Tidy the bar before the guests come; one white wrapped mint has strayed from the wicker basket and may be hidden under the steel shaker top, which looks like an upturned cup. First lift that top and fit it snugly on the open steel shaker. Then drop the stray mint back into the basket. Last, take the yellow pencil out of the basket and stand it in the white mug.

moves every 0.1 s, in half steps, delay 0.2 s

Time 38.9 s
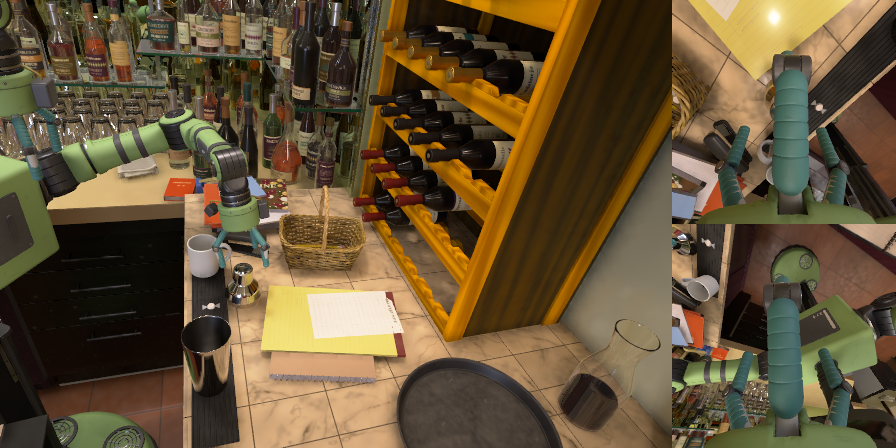C534 R389584397500600500472500404102e346554350 L469655435520597486488488401102e416606499

R500468500e500466500 Le503478503
R500478500e500476500 L500500500
hold
hold
R500498500
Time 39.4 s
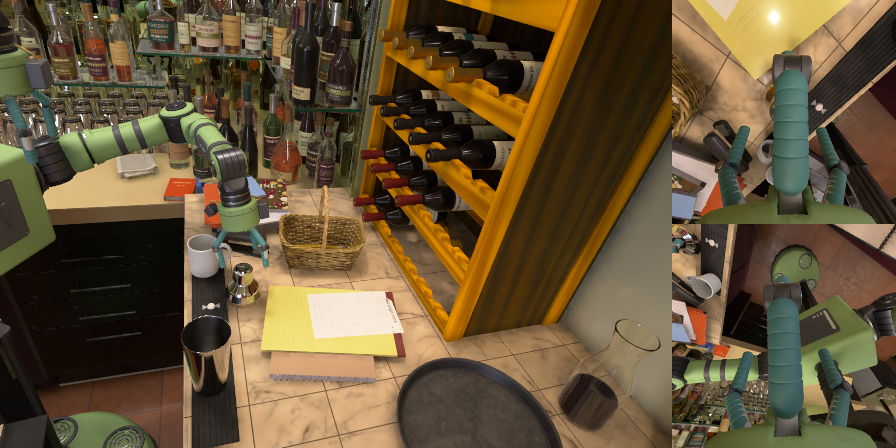C534 R389578397500600500472500404102e346548349 L469655435520597486488488401102e416602500

hold
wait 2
L500522500500500500480
L500544500
L500562500
L500562500
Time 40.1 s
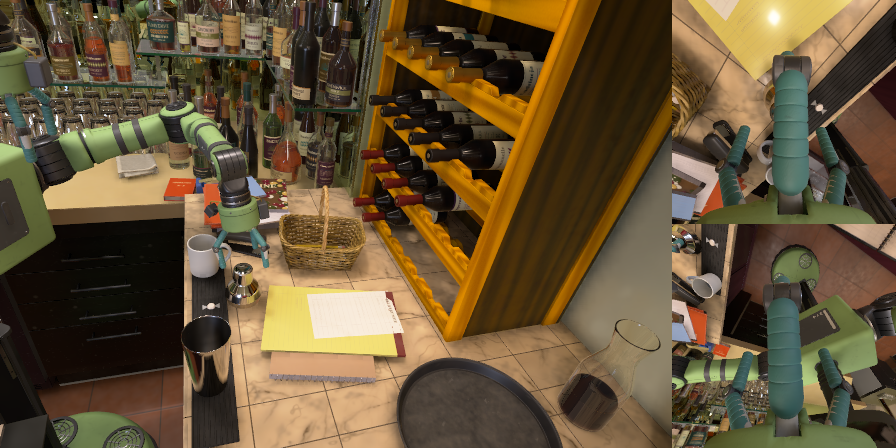C534 R389578397500600500472500404102e346548349 L469657435520597486488488401087e416603500

L500554500
L500544500
L500528500
L500514500
hold
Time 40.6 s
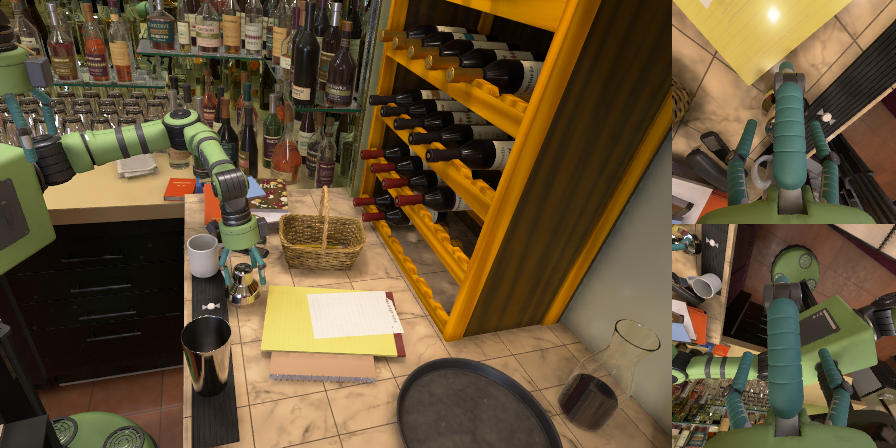C534 R389578397500600500472500404102e346548349 L469668435519597486488488401082e417608500

hold
hold
L499500501500498500460
L500500500500498500460
L500500500500500500460
L500500500500500500460
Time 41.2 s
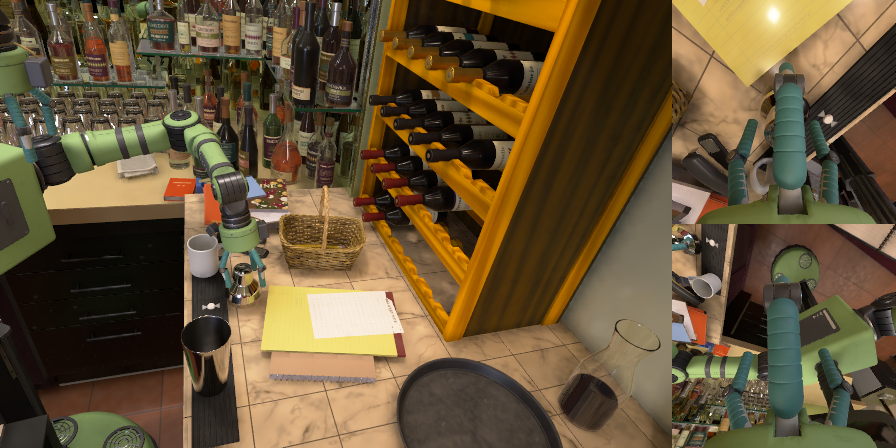C534 R389578397500600500472500404102e346548349 L469669435520597486489488401055e417608500

L500502500500500500490
L500500500500500500490
L497496497500500500490
L488470489
L480440478
L476410458501492499500
L480396443501484499500
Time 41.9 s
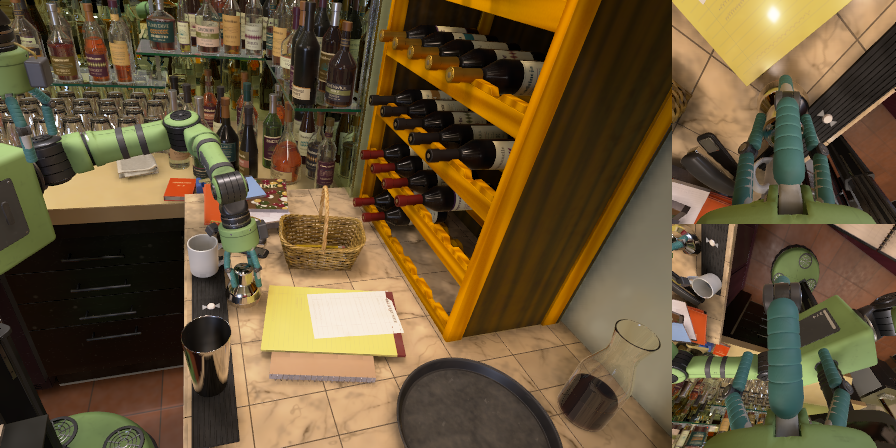C534 R389578397500600500472500404102e346548349 L468667435519597486489488401054e417607500

L488394425500476500500e515438434
L498396418500472500500
L505400414500470500500
L506400412500470500500
L506400412500470500500
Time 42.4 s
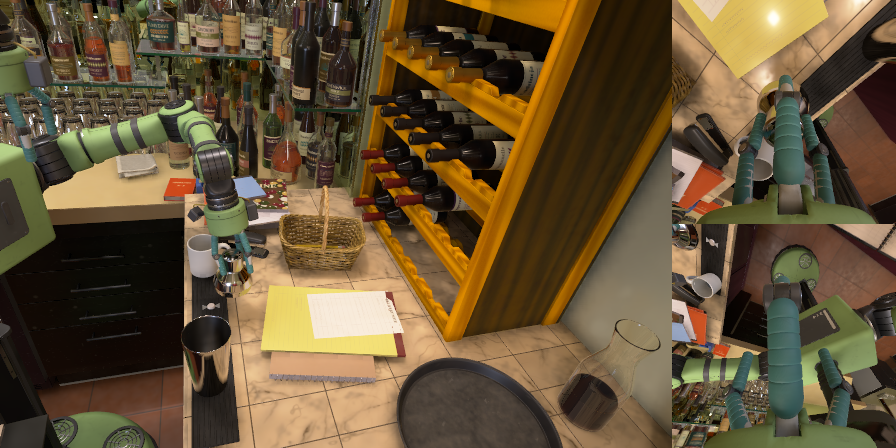C534 R389578397500600500472500404102e346548349 L465646422521597489502488401054e419595487

L503402409500470500500
L503414401500470500500
L503432392500470497500
L501460383500474497500
L499488381500478497500
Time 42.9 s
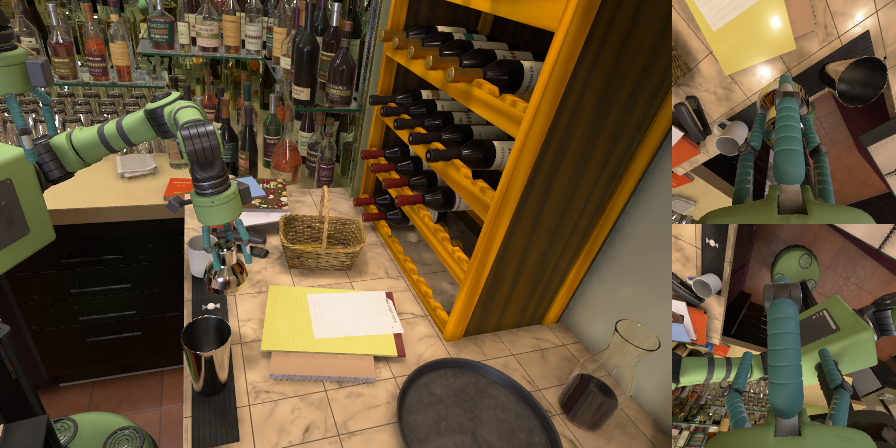C534 R389578398500600500472500404102e346548349 L466627403523597494523488403054e419586463

L497508387500484500500
L497520401500486500500
L498522421499490499500
L498522441499492499500
L498516465499494499500
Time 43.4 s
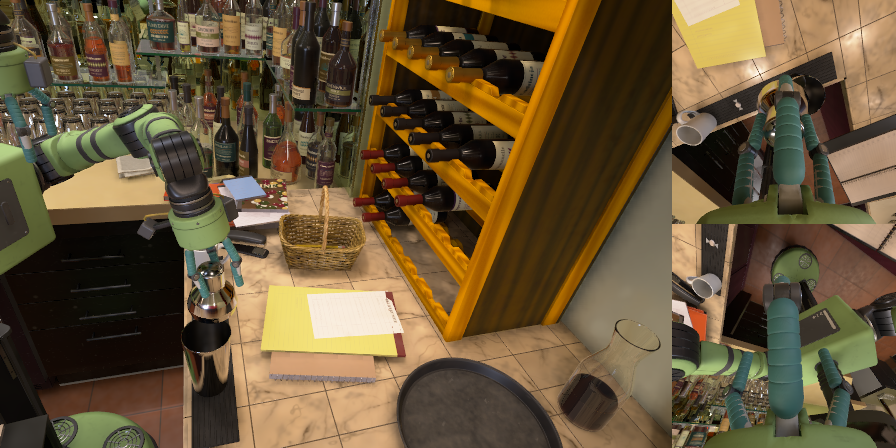C534 R389578397500600500472500404102e346548349 L466626380524597498537489408054e415588437

hold
hold
L500500500
hold
hold
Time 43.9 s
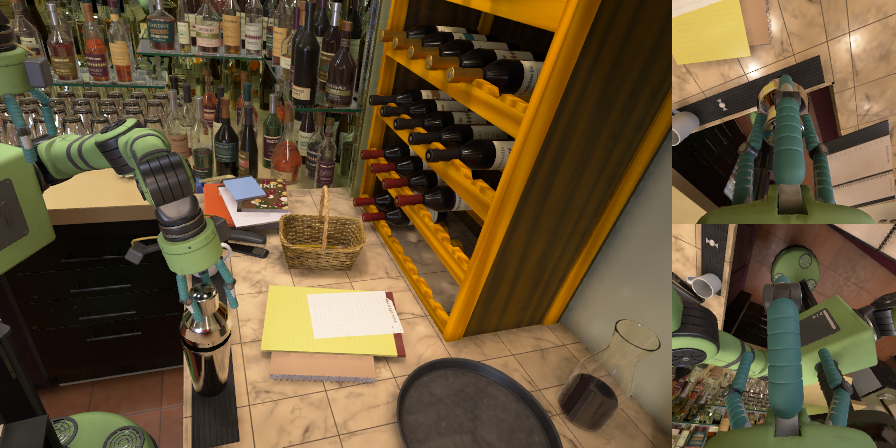C534 R389578397500600500472500404102e346548349 L465628374524597498540488409054e413590431

hold
L499508499
L496516499
L497524500
L497526500
L503528500
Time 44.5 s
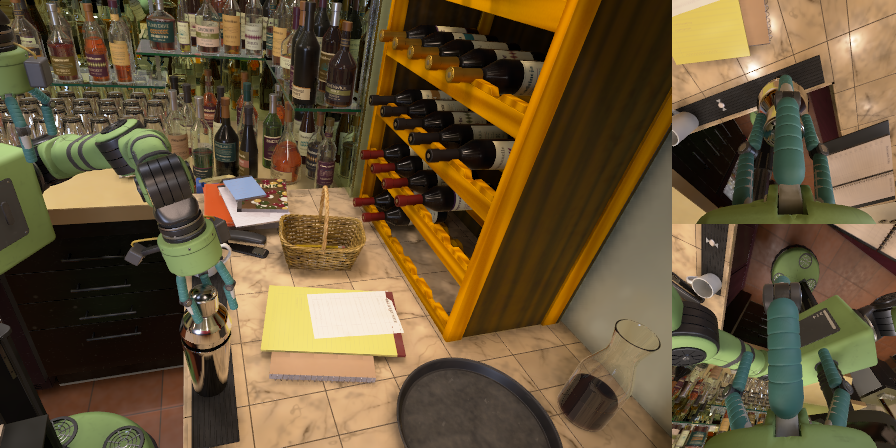C534 R389578397500600500472500404102e346548349 L465630374524597498540488409054e414590432

L504534498
L506544497
L510552495
L511560494
L514566494
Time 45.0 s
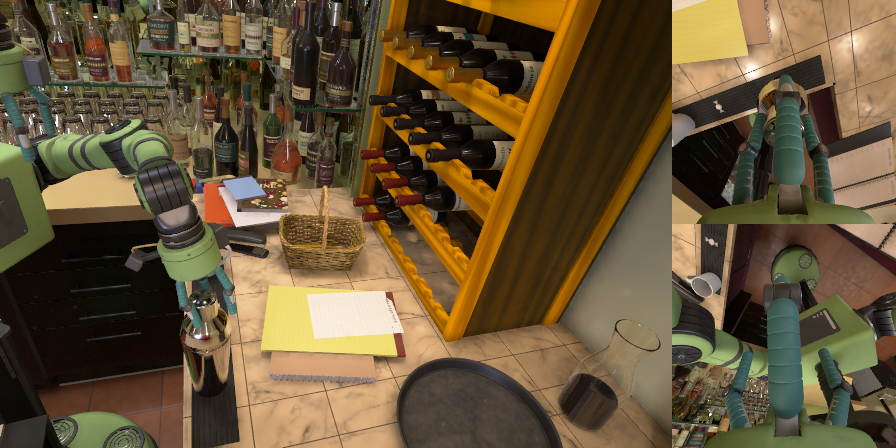C534 R387578398500600500472500404102e346548349 L465632374525597497540486409054e415591433

L514564494
hold
hold
hold
L514560494
